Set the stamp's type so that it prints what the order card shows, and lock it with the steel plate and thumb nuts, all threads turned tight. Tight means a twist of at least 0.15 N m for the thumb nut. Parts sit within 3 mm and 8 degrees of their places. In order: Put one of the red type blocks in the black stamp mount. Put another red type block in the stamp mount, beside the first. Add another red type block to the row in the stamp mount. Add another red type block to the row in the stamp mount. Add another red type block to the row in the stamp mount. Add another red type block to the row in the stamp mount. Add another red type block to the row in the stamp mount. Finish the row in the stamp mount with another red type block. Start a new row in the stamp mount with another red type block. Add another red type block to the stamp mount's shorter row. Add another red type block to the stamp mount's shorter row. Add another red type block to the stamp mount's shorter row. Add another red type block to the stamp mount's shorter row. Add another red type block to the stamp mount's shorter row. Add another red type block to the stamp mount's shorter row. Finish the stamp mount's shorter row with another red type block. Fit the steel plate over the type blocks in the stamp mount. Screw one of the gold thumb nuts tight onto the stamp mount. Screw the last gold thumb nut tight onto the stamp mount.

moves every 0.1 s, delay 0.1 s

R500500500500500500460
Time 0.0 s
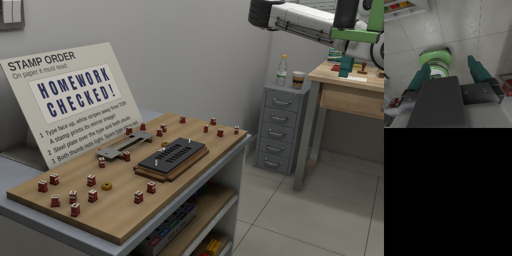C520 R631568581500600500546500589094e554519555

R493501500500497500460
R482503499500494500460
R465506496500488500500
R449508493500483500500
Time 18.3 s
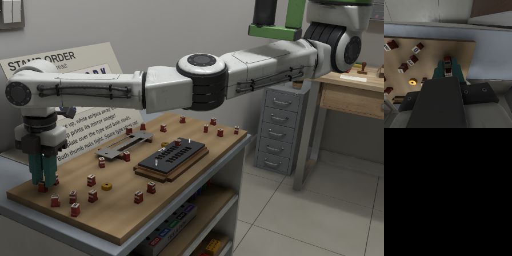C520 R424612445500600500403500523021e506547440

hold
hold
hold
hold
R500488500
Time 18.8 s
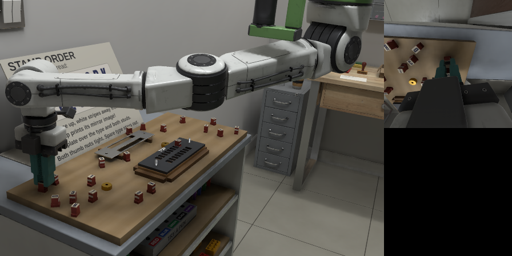C520 R424612445500600500403500523013e506547440

R501476501500501500500
R507472506500509500500
R514475512500520500500
R524482520500534500500
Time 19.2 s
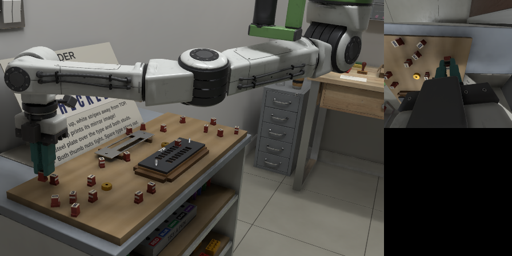C520 R426604446500600499405500532013e509544435

R532489526500545499500
R536496529500550499500e520502478
R536499530501552499500e517501482
R536500530501552499500e517502484
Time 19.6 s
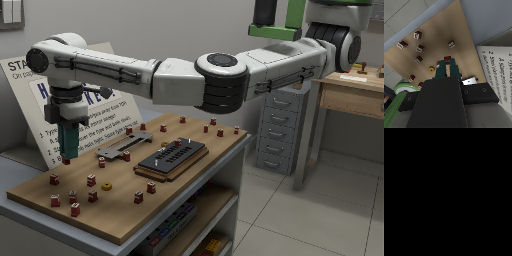C520 R437599455499600499437500578013e515544428

R536500531500552499500e513501488
R536500531500552499500e510501491
R536500531500551499500e510502492
R536500530500551499500e507500494
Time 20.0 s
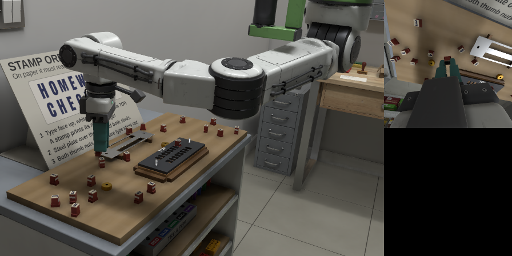C520 R455599469499600499518501598013e522545421

R536500530500552499500e506500495
R536501530501552499500e504501497
R536500530501551499500e502502499
R536500530500551500500e500505501
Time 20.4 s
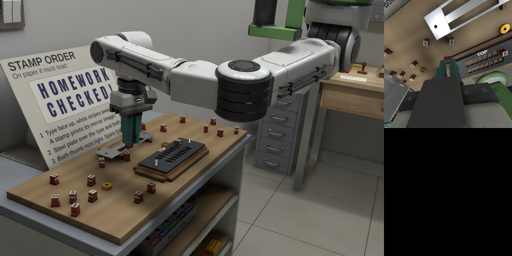C520 R470599482500600500581500559013e524545419

R535500531500551500500
R535500530500551499500
R534500529500549499500
R528502523500539500500e493499506
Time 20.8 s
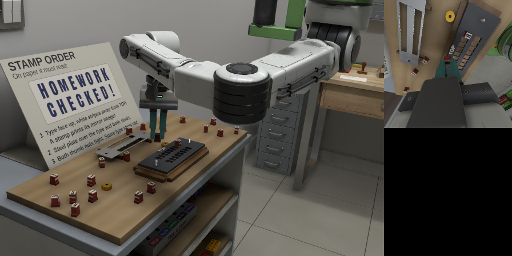C520 R484600493500600500600500496013e523546420

R520504516500527500500e495497503
R510503508501514499500e498498501
R503501503501505499500e500501500
R500500500500501500500
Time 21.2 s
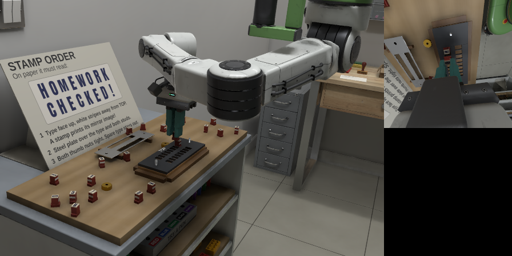C520 R493601500500600500589500454013e521546422

hold
R500500500
R500506500
R500512500
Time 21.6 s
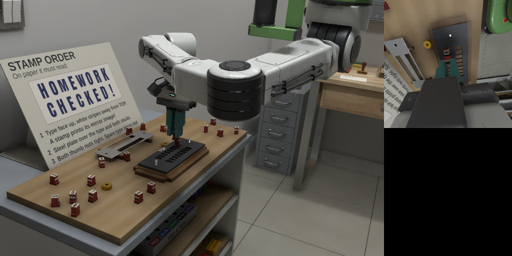C520 R493601500500600500589500454013e521546422

R500513499
R500511500
R500509500
R500507500
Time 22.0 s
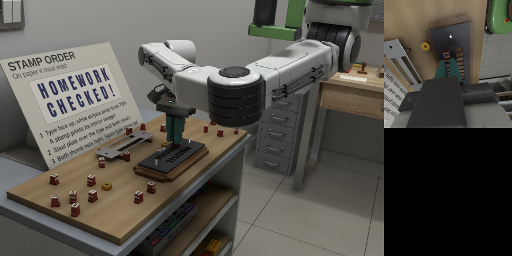C520 R493606500500600500589500454013e521549422

R500504500
hold
R500500500
hold
R500500500500500500510
R500500500500500500508
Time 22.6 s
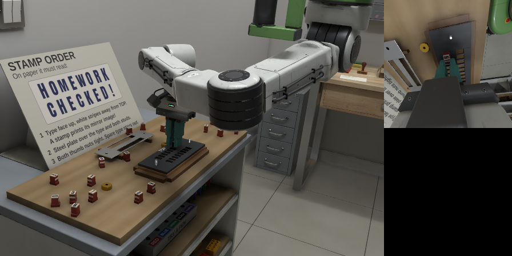C520 R493608500500600500589500454013e522550422

hold
hold
hold
hold
